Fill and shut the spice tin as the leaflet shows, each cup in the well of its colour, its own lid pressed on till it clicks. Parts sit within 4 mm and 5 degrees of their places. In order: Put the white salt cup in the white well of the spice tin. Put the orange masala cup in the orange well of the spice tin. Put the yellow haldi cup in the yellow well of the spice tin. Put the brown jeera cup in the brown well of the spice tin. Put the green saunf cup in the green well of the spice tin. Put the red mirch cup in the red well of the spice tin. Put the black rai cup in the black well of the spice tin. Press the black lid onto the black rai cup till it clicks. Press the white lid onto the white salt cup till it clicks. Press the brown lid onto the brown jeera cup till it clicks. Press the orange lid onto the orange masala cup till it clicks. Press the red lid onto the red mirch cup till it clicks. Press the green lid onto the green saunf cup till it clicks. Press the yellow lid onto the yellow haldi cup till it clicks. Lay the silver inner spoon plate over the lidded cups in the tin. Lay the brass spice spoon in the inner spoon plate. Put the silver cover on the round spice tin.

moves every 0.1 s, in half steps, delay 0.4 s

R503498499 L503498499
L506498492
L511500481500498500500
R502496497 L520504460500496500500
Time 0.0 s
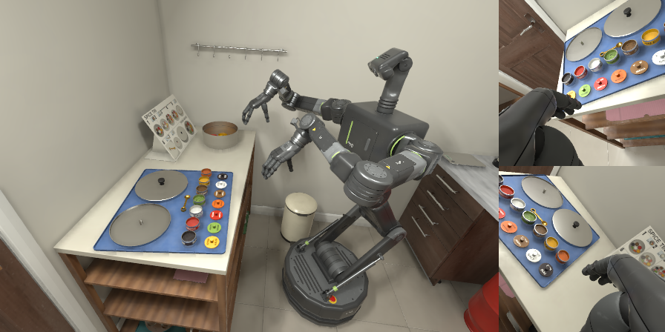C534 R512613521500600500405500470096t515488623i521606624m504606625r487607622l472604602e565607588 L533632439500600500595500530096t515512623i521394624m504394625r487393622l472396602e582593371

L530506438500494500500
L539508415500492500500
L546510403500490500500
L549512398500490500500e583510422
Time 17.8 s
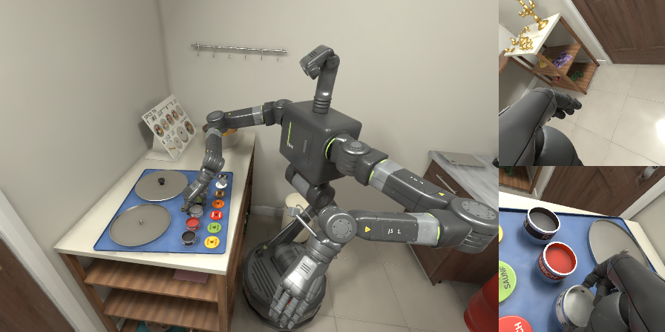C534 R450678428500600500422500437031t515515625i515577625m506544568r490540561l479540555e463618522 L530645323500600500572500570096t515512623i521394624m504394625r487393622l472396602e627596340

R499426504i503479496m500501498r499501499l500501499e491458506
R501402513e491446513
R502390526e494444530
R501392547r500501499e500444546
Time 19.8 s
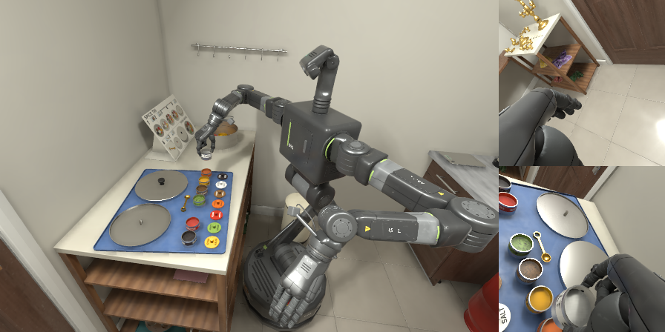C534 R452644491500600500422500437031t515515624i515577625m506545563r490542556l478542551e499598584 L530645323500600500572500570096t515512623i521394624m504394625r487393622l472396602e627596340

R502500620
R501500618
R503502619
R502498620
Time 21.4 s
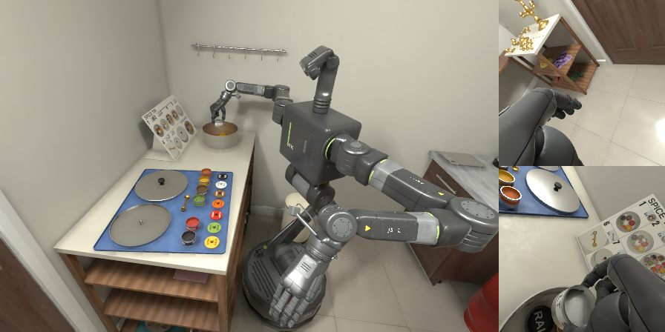C534 R456644590500600499422499437031t515515624i515577625m506545563r490542556l478542551e548600596 L530645323500600500572500570096t515512623i521394624m504394625r487393622l472396602e627596340

R499510502
hold
hold
hold
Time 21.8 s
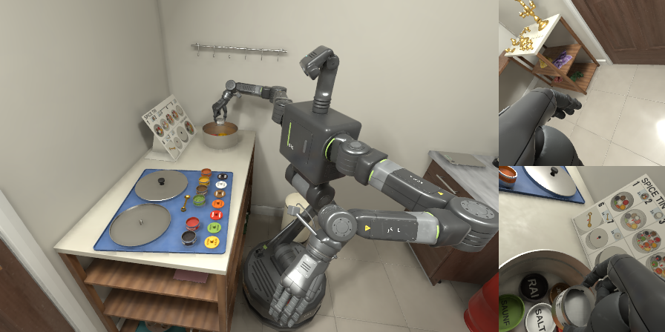C534 R457649606500600499422500437031t515515624i515577625m506545563r490542556l478542551e544601596 L530645323500600500572500570096t515512623i521394624m504394625r487393622l472396602e627596340

hold
hold
R499496494
hold
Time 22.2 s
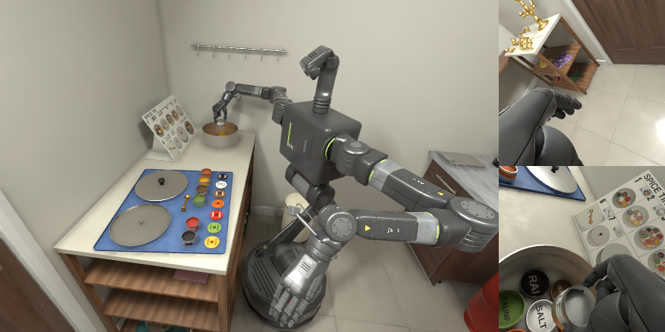C534 R457651606500600500422500437031t515515624i515577625m506545563r490542556l478542551e544602596 L530645323500600500572500570096t515512623i521394624m504394625r487393622l472396602e627596340

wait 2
R498510496
R500524493
R498546492
R499566494t503521496r500501499
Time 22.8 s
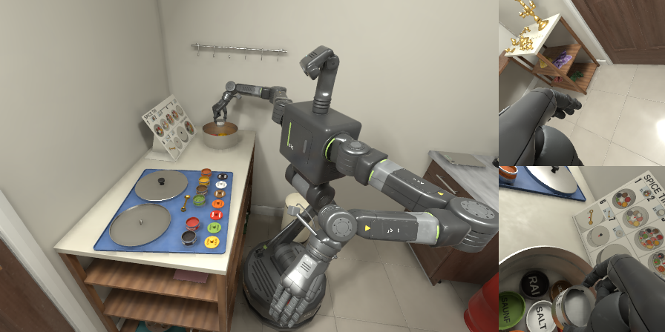C534 R457651606500600500422500437031t515515624i515577625m506545563r490542556l478542551e544601596 L530645323500600500572500570096t515512623i521394624m504394625r487393622l472396602e627596340

R498582496
R499584497
R499572497
R498554499
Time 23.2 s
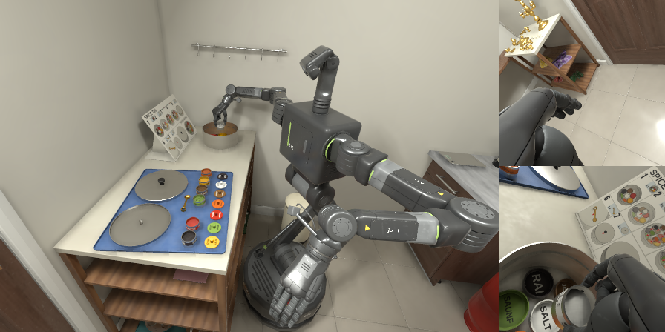C534 R457657605500600500422500437031t515515624i515577625m506545563r490542556l478542551e545602596 L530645323500600500572500570096t515512623i521394624m504394625r487393622l472396602e627596340

R498538499t500521496
R499526497
R499512497
hold
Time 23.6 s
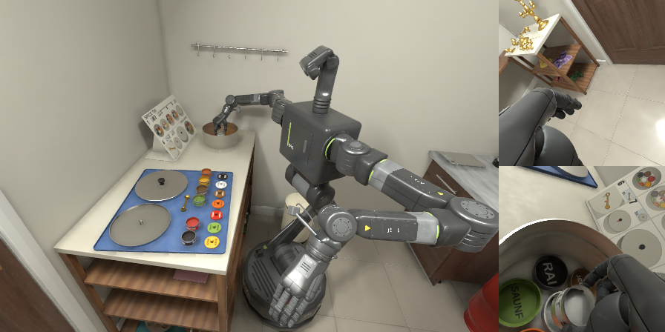C534 R457673605500600500422500437031t517515624i515577625m506545563r490543556l478542551e543606596 L530645323500600500572500570096t515512623i521394624m504394625r487393622l472396602e627596340

hold
R498500499t500511499i501489499
Rt501500500i500499500
Rt500499500i500501500
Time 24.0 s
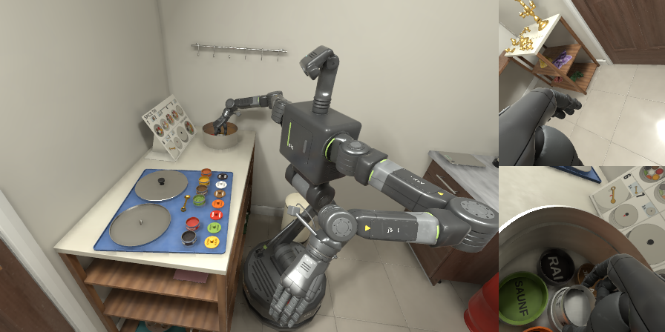C534 R457678605500600500422500437031t516515624i515577625m506545563r490543556l478542551e542608595 L530645323500600500572500570096t515512623i521394624m504394625r487393622l472396602e627596340

Rt500498500i500501500
Rt500498500i500502500
Rt500498500i500502500
Rt499497500i500504500m500499504r500499504l500499502
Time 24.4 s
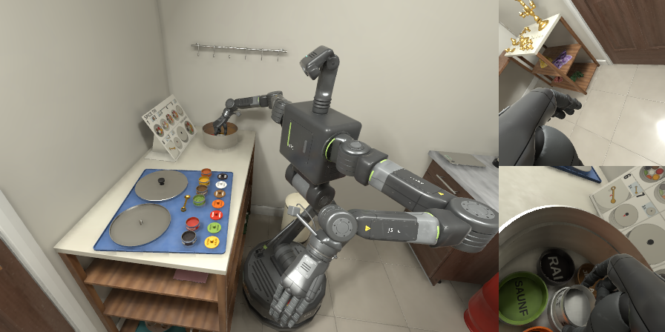C534 R457678605500600500422500437032t516514625i515578626m506545563r490543556l478542551e541608595 L530645323500600500572500570096t515512623i521394624m504394625r487393622l472396602e627596340

Rm500498507l501497503
Rm500498507r500498507l501498505
Rm500500506l500499503
Rm500501504r500501503l500500502
Rm500501503r500500502l500500502
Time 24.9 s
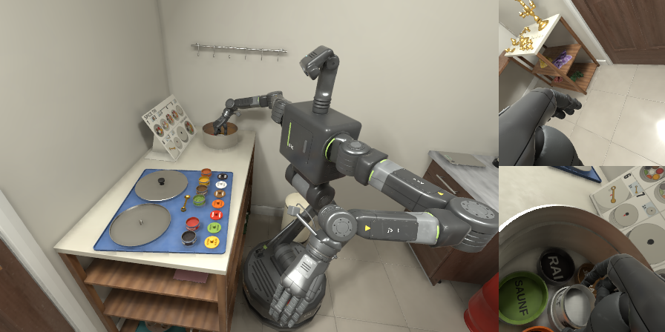C534 R457678605500600500422500437037t516511625i515582626m506544564r490543557l478541552e541608595 L530645323500600500572500570096t515512623i521394624m504394625r487393622l472396602e627596340

Rt500501500r500500502
Rm500500501l500500502
Rr500499501
R499496497t500499500i500501500r500499501l501500502
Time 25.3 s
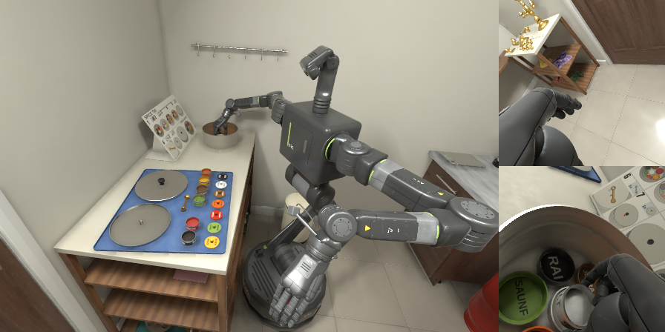C534 R457678605500600500422500437039t515509625i515584626m506543572r490541563l478539556e542608595 L530645323500600500572500570096t515512623i521394624m504394625r487393622l472396602e627596340

R498484499
R498468499
R498438499
R498412496t500499500i500501500
R495390489
R488388479502502501500e512478501
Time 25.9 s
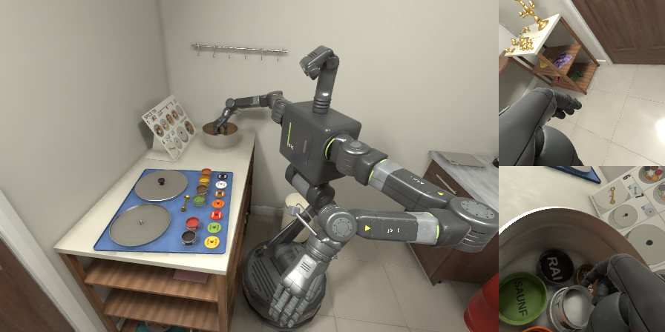C534 R457677605500600500422500437040t515509625i515584626m506544574r490540566l479539560e542608595 L530645323500600500572500570096t515512623i521394624m504394625r487393622l472396602e627596340

R471412451505504503500
R451444420508506506500
R439474399508506506500
R435488394510508507500
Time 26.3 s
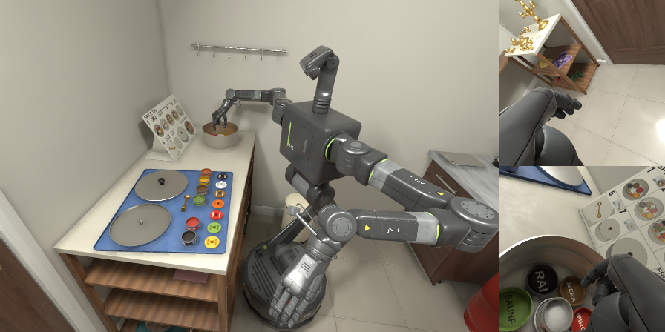C534 R457662604500600500422500437041t515508625i515585626m506544574r490540566l479539560e544604596 L530645323500600500572500570096t515512623i521394624m504394625r487393622l472396602e627596340

R438498389510508507500
R446500388510508510500
R455500382510508510500e456490496
R465498378512508508500e450494495
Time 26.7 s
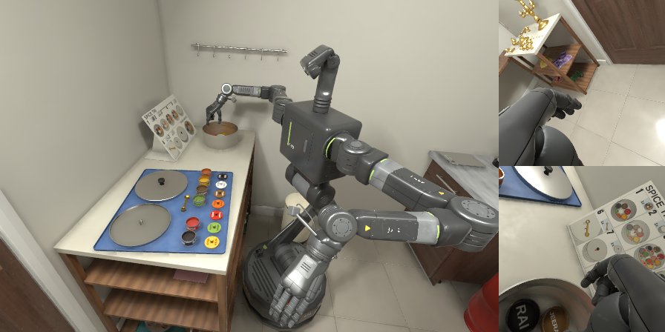C534 R449649591497600505420500440041t515508625i515585626m506544574r490540566l479539560e543600596 L530645323500600500572500570096t515512623i521394624m504394625r487393622l472396602e627596340

R474498375512508508500e442500492
R483498374512508508500
R494500372512510508500
R504500374512510508500
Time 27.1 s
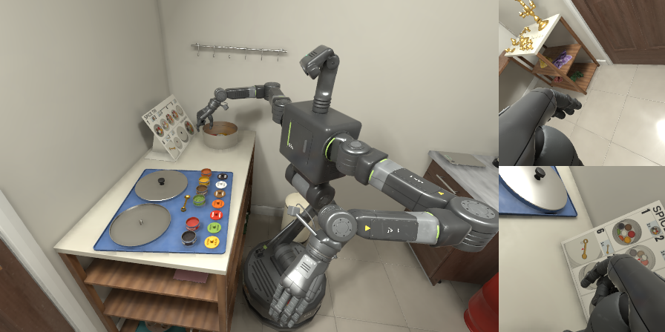C534 R437649567491599514416500445041t515508625i515585626m506544574r490540566l479539560e535596596 L530645323500600500572500570096t515512623i521394624m504394625r487393622l472396602e627596340

R516500375512510508500
R525500379512508508500
R538504382511508505500
R546510384511508505500
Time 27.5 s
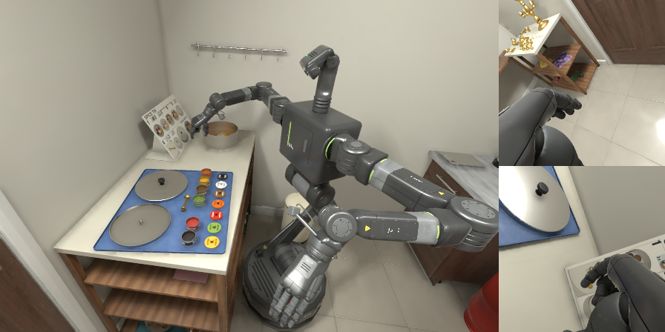C534 R434649545488597521414500449041t515508625i515585626m506544574r490540566l479539560e523596594 L530645323500600500572500570096t515512623i521394624m504394625r487393622l472396602e627596340

R547526389511508505500
R543542396511508505500
R535564417509506501500e406528418
R524576441506504502500
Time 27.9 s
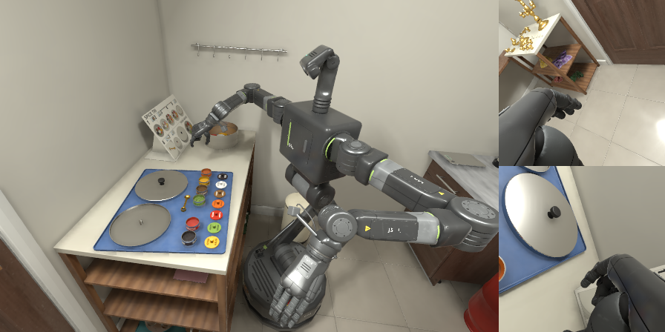C534 R439649522484594530411500454041t515508625i515585626m506544574r490540566l479539560e506597587 L530645323500600500572500570096t515512623i521394624m504394625r487393622l472396602e627596340

R512566472
R507548490
R502524501
hold
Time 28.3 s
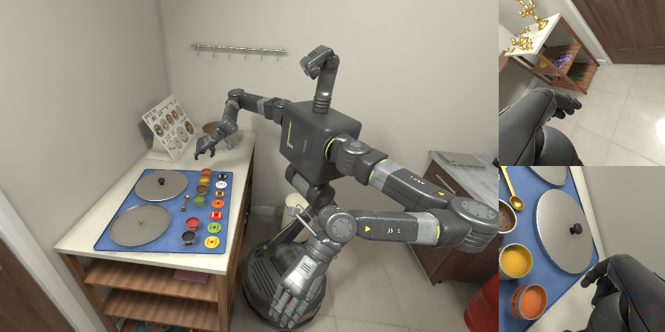C534 R448657502483591537409500459041t515508625i515585626m506544574r490540566l479539560e485603573 L530645323500600500572500570096t515512623i521394624m504394625r487393622l472396602e627596340

hold
hold
hold
hold
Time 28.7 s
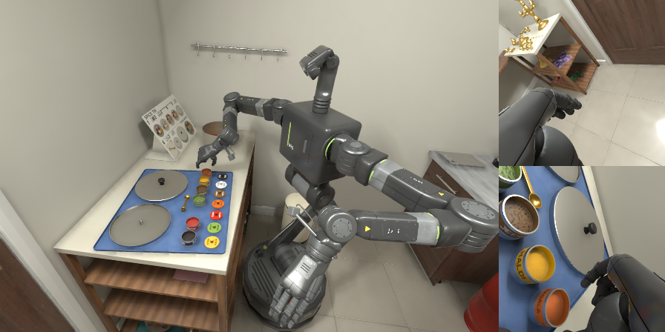C534 R450667498483591539409500460041t515508625i515585626m506544574r490540566l479539560e481607567 L530645323500600500572500570096t515512623i521394624m504394625r487393622l472396602e627596340

hold
R498500503
hold
R499500502
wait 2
R500508500
R501520498
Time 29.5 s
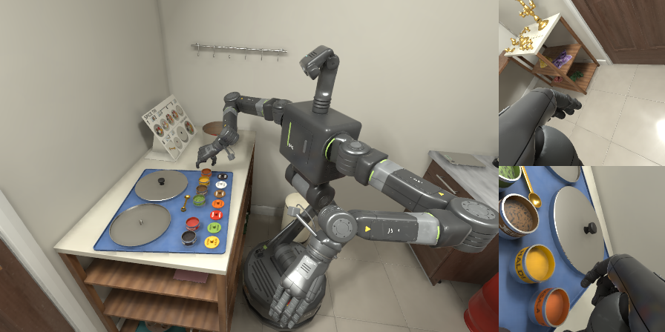C534 R450667498483591538409500459041t515508625i515585626m506544574r490540566l479539560e481607568 L530645323500600500572500570096t515512623i521394624m504394625r487393622l472396602e627596340

R501538498501500498500
R500550500
R499548502
R499534502
R500516500
hold
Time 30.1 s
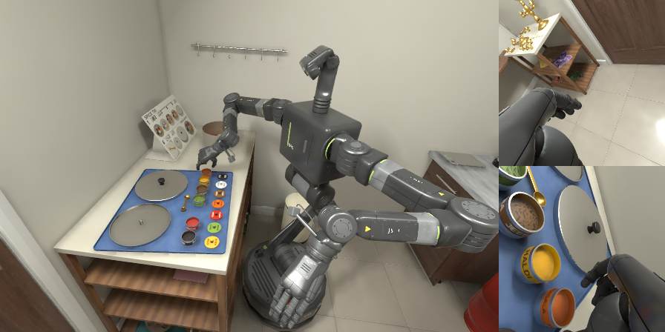C534 R450671498483591538409500459041t515508625i515585626m506544574r490540566l479539560e480608567 L530645323500600500572500570096t515512623i521394624m504394625r487393622l472396602e627596340

hold
Rt500502500i500498500
Rt500504500i500496500
Ri500496500
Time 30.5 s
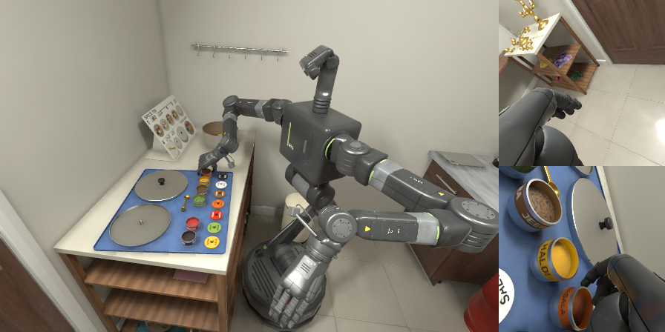C534 R450678498483591539409501459041t515508625i515585626m506544574r490540566l479539560e480611565 L530645323500600500572500570096t515512623i521394624m504394625r487393622l472396602e627596340

Rt500504500i500495500
Rt500503500i500495500
Rt500503500i500495500
Rt500499500i500499500
R499500502t500507499i500493499m500500499r500500499l500500499
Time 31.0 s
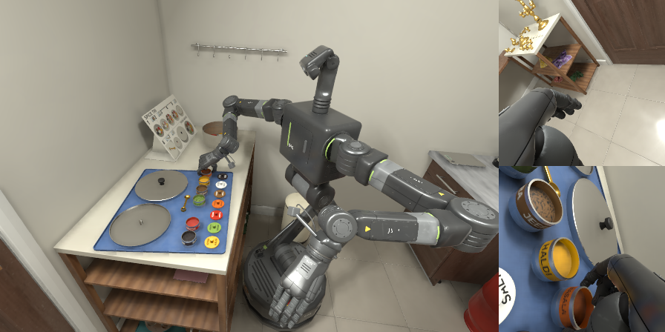C534 R450678498483591539409500459036t515512625i515582626m506544574r490540566l479539560e480611565 L530645323500600500572500570096t515512623i521394624m504394625r487393622l472396602e627596340

Rt501515498i501485498m500500497r500500497l500500497
Rt501521496i502480496
Rt501519497m500500497r500500497l501500497
Rt501522496i502478495m500500497r500500497l501501497
Rm500500497r500500497
Ri502479496m500500497r500500497l500500498
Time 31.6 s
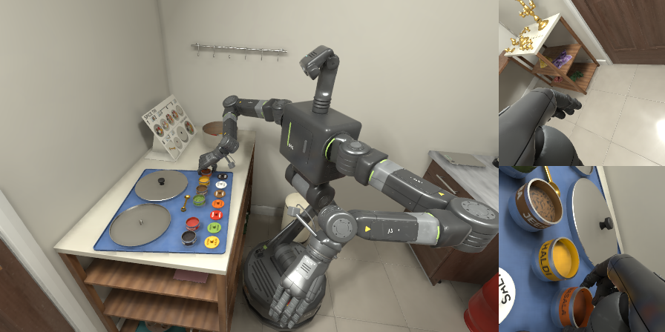C534 R450678498483591539409500459031t515514624i515578625m506544572r490540564l479539558e480611566 L530645323500600500572500570096t515512623i521394624m504394625r487393622l472396602e627596340

Rm500500497r500500497l500500498
hold
R499492502m500500497r499501498l500501498
R497480501
R497454501
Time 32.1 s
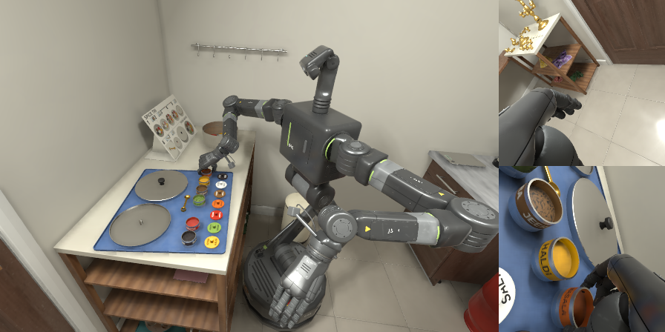C534 R450678498483591539409500459031t515515624i514577625m506544568r491540560l479540554e480611566 L530645323500600500572500570096t515512623i521394624m504394625r487393622l472396602e627596340

R499426502i503479496m500501498r500501499l500501499
R498402510500504500500e509462516
R493388524500510500500e514454522
R486394544500516500500r500502499e526458533
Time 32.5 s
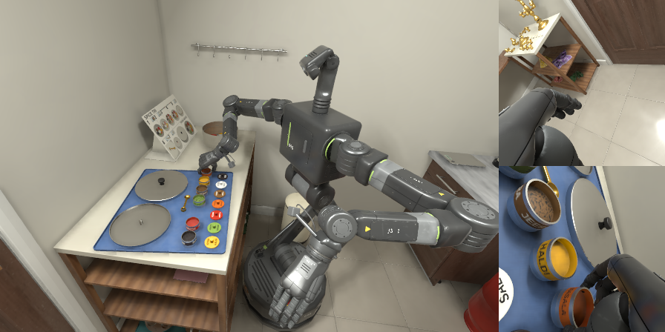C534 R450677498483591539409501459031t515515624i514577625m506544564r490540557l479541552e480611566 L530645323500600500572500570096t515512623i521394624m504394625r487393622l472396602e627596340

R479408566500524500500e536462539
R473430588500532500500
R468454602500538500500
R467476611501540498500
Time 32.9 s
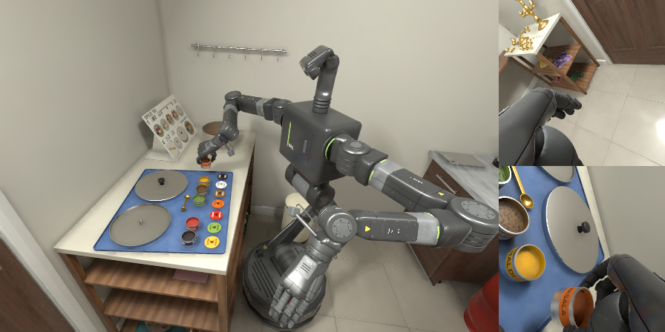C534 R449659500484591539408500462031t515515624i515577625m506545563r490541557l478542551e482604569 L530645323500600500572500570096t515512623i521394624m504394625r487393622l472396602e627596340

R469490612501540498500
R476496612500542500500
R484498611502542501500
R493498609502542501500
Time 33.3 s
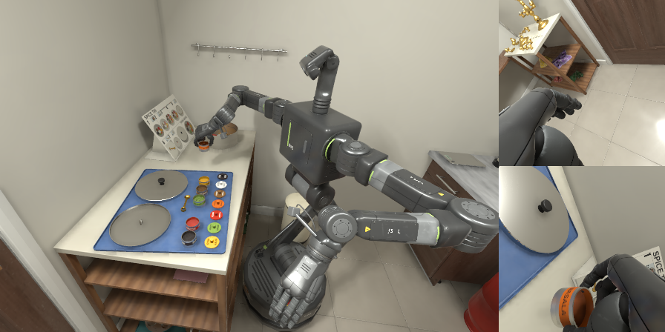C534 R445645516492591541402500481031t515515624i515577625m506545563r490543556l478542551e491598578 L530645323500600500572500570096t515512623i521394624m504394625r487393622l472396602e627596340

R499498607502540501500
R506500607500540500500
R513500604500540500500
R519500603500542500500
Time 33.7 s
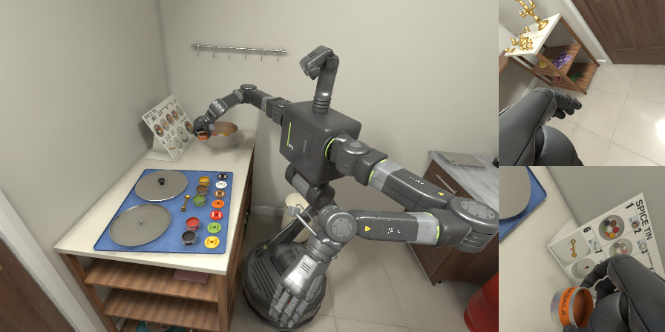C534 R441644538505591542400500510031t515515624i515577625m506545563r490543556l478542551e502598585 L530645323500600500572500570096t515512623i521394624m504394625r487393622l472396602e627596340

R524498602503542499500
R533498600503542499500
R541498599501540498500e552502516
R549498597500540500500
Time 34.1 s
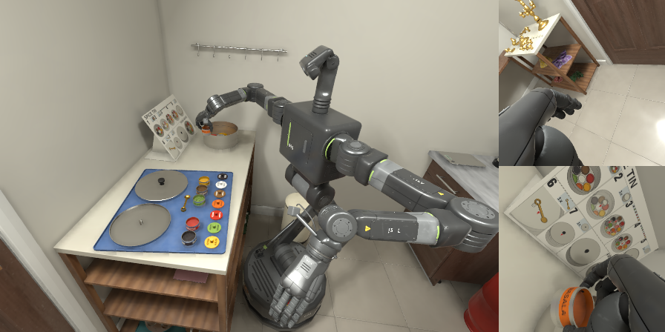C534 R443644560516591539407501537031t515515624i515577625m506545563r490543556l478542551e511597590 L530645323500600500572500570096t515512623i521394624m504394625r487393622l472396602e627596340

R558498596500542500500
R563500595502542501500
R568500595500542500500
R565508589501538498500e559500507
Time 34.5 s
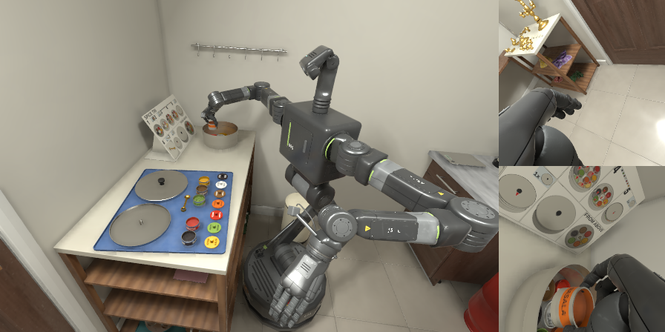C534 R448644577525591534419500559031t515515624i515577625m506545563r490543556l478542551e521596593 L530645323500600500572500570096t515512623i521394624m504394625r487393622l472396602e627596340

R560522583501536498500e547500503
R544530560501526498500e530502502
R524532536501516498500
R506522512502506501500
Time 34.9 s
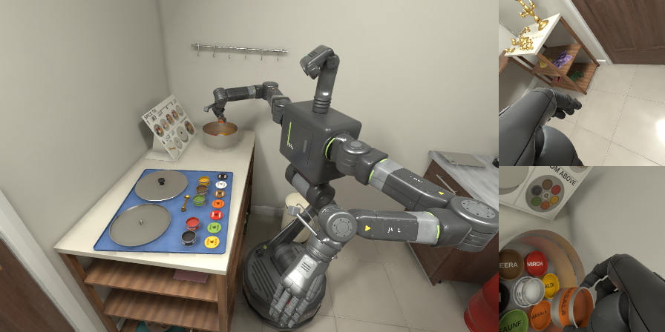C534 R460644597533591525439500579031t515515624i515577625m506545563r490543556l478542551e534595596 L530645323500600500572500570096t515512623i521394624m504394625r487393622l472396602e627596340

R500514500
hold
hold
hold
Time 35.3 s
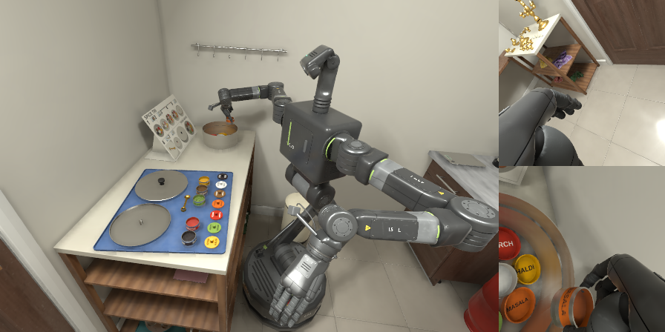C534 R472649612539591517459501591031t515515624i515577625m506545563r490543556l478542551e540596596 L530645323500600500572500570096t515512623i521394624m504394625r487393622l472396602e627596340

hold
hold
hold
R498498496
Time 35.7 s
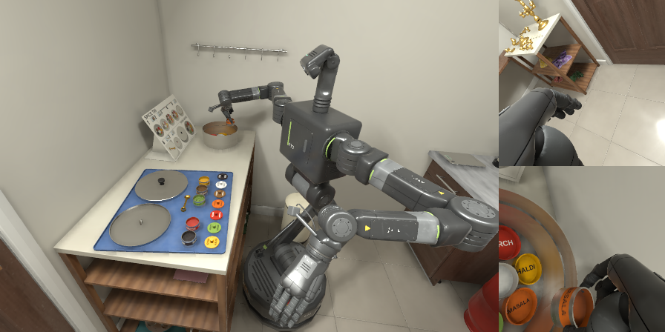C534 R472651612538591517459500591031t515515624i515577625m506545563r490543556l478542551e540596596 L530645323500600500572500570096t515512623i521394624m504394625r487393622l472396602e627596340

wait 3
R498508499
R499524497
R499548497
R498568499
R498582499
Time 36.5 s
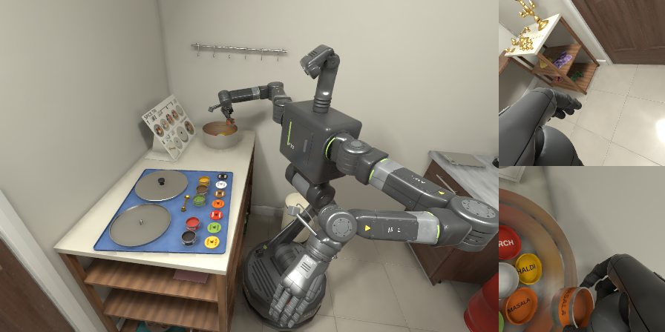C534 R472651612538591517459500591031t515515624i515577625m506545563r490543556l478542551e540596596 L530645323500600500572500570096t515512623i521394624m504394625r487393622l472396602e627596340

R498584499e477510498
R497572498
R497556498
R499538497
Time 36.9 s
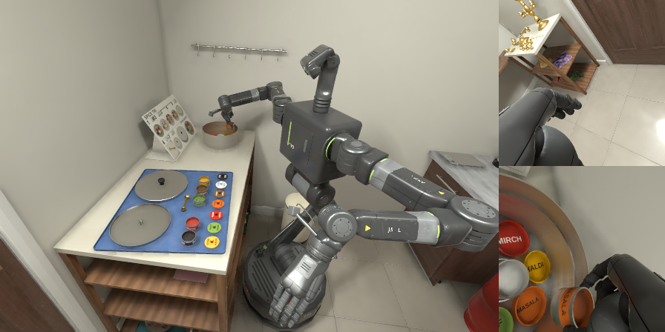C534 R472660612539591517459500591031t515515624i515577625m506545563r490543556l478542551e539596596 L530645323500600500572500570096t515512623i521394624m504394625r487393622l472396602e627596340

R501526498
R498512499
R498504499
Rt503521497
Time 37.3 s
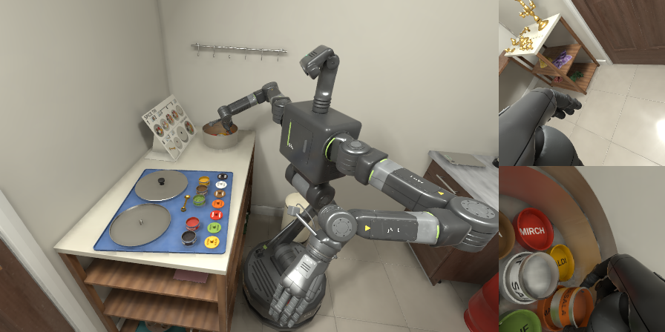C534 R472673612539591517459500591031t515515624i515577625m506545563r490543556l478542551e534597596 L530645323500600500572500570096t515512623i521394624m504394625r487393622l472396602e627596340

hold
hold
Rt502511499i501489499
Rt499500500i500500501
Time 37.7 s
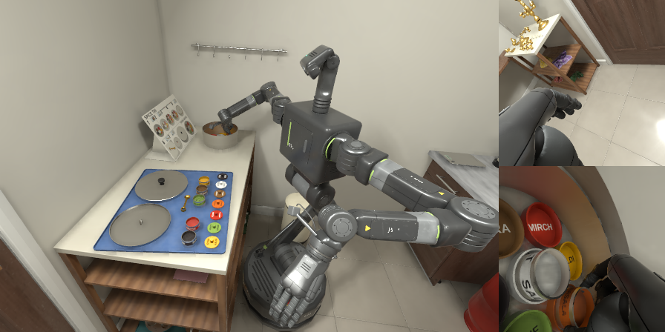C534 R472678612538591517459500591031t514515624i515577625m506545563r490543556l478542551e532597595 L530645323500600500572500570096t515512623i521394624m504394625r487393622l472396602e627596340

Rt500499500i500501500
Rt500498500i500501500
Rt500498500i500501500
Rt500498500i500502500
Rt501497500i500504500m500499504r500499504l500499501
Rm500499506l500498505
Rt501499500m500500507r500498507l500499504
Rm500500506l500499503
Rm500500505r500501503l500500502
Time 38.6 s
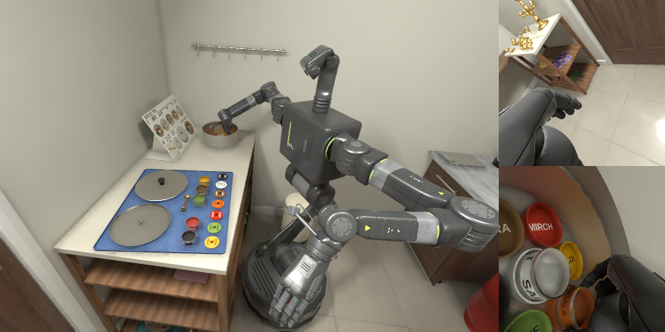C534 R472678612538591517459500591036t514511624i515581626m506545563r490543556l478542551e532597595 L530645323500600500572500570096t515512623i521394624m504394625r487393622l472396602e627596340

Rm500500504r500500502
Rr500500502l501500502
Rm500500501r500499502
Rl500500502
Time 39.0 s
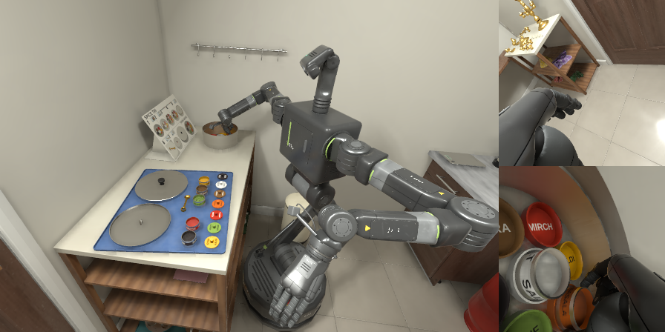C534 R472678612538591517459500591039t515510624i515584626m506544571r490541563l478540556e532597595 L530645323500600500572500570096t515512623i521394624m504394625r487393622l472396602e627596340

R498496499t500499500i500501500l500500502
R498486499
R498472499
R499444497
R498418496t500499500i500501500
R496398495500498500500e530500502
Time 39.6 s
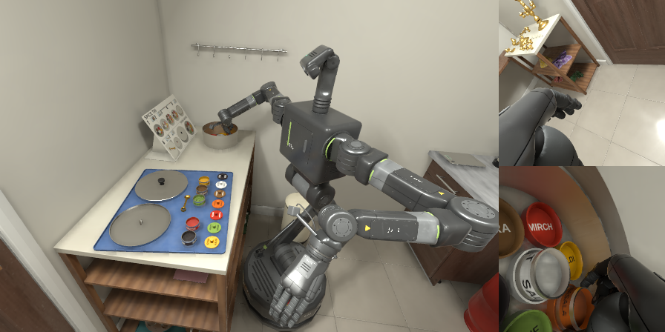C534 R472678612538591517459500591039t515509624i515584626m506544574r490540566l478540559e532597595 L530645323500600500572500570096t515512623i521394624m504394625r487393622l472396602e627596340

R492394487501496498500e523502502
R477408462501484498500
R458432434499474497500
R444464412498464499500
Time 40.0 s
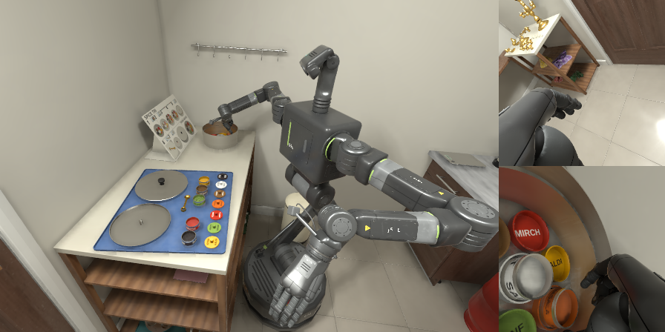C534 R472668612538591517459500591040t515509624i515585626m506544574r490540566l478540560e536596596 L530645323500600500572500570096t515512623i521394624m504394625r487393622l472396602e627596340

R440486405500462500500
R441498406500460500500
R441500406500460500500
R444498405500460500500
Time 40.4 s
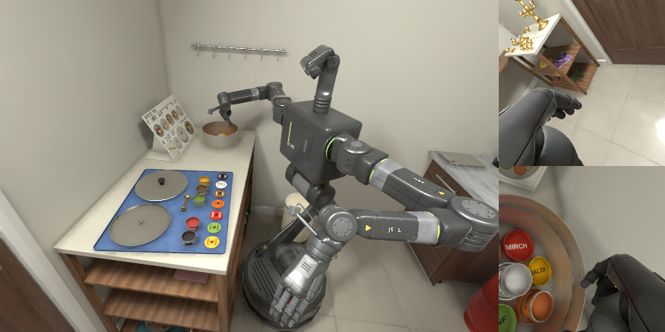C534 R470652607537591520453500588041t515508624i515585626m506544574r490540566l478540560e538596596 L530645323500600500572500570096t515512623i521394624m504394625r487393622l472396602e627596340

R450498404500460500500
R455498403500460500500
R461500402500460500500
R468500402500462500500
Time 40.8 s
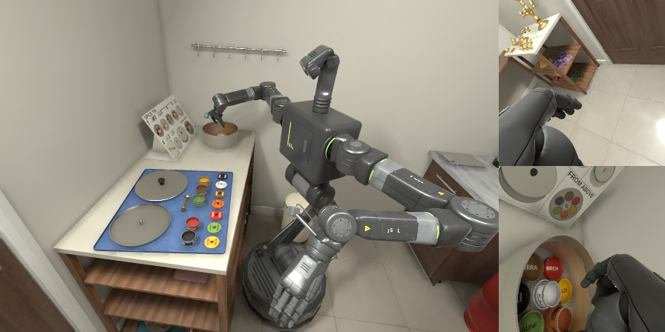C534 R456649587530591530429500571041t515508624i515585626m506544574r490540566l478540560e527596595 L530645323500600500572500570096t515512623i521394624m504394625r487393622l472396602e627596340

R472500400498460499500
R478500402498460499500
R482500400500460500500
R486500398500460500500
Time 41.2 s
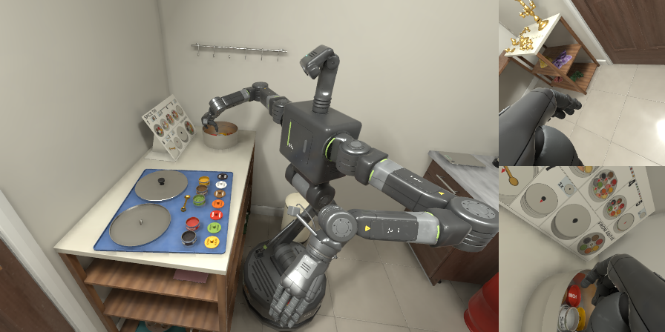C534 R447649569521590537413500549041t515508624i515585626m506544574r490540566l478540560e516596592 L530645323500600500572500570096t515512623i521394624m504394625r487393622l472396602e627596340

R487498399500462500500
R491498401500462500500
R497500398500460500500
R505500399498460499500e453500470
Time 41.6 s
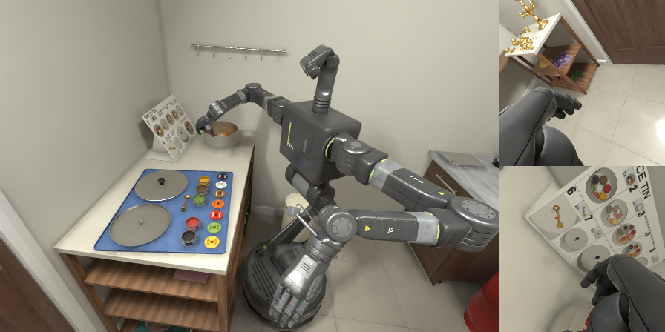C534 R442649549510590542403500523041t515508624i515585626m506544574r490540566l478540560e506597588 L530645323500600500572500570096t515512623i521394624m504394625r487393622l472396602e627596340

R511500396497460501500
R517498395497460501500
R525502393500460500500
R526508396500460500500
